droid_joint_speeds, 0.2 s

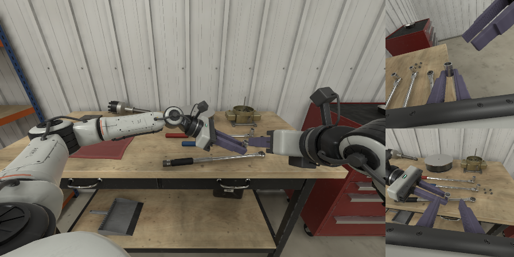R joints 67 -2 -51 91 -137 70 27, 549 197 178, 50 70 -51, 76 -64 -14, 50. L joints 67 77 -68 102 -58 34 -46, 577 270 112, 63 -64 -44, -74 -67 -8, 20. Torso joints 322. Camera 134 65 421, 63 63 -45, 71 -71 0

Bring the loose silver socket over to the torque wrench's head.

[0.03, -0.08, 0.00, -0.17, -0.01, -0.05, 0.00, 0.61, -0.07, 0.01, -0.09, 0.30, -0.20, -0.61, 0.50, 1.00, 0.000]
